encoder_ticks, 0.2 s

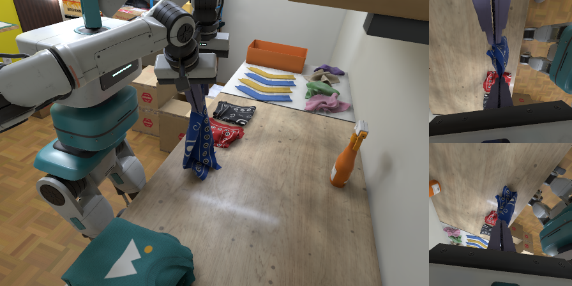R joints 122 47 -95 104 -51 75 -44, 419 -86 1121, 4 50 -86, -97 -17 -15, 3. L joints 134 6 -106 82 131 -97 -11, 402 26 1116, 1 17 -98, -98 -18 -4, 2. Torso joints 329. Base. Camera 616 -699 1466, -18 79 -58, 96 28 9
3433,2585,971,3233,1467,2906,1553,3,3576,2119,838,2982,3535,942,1921,2,329,0,0,2048

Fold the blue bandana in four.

3434,2605,960,3289,1463,2887,1607,2,3587,2135,831,3054,3537,985,1931,1,327,0,0,2048
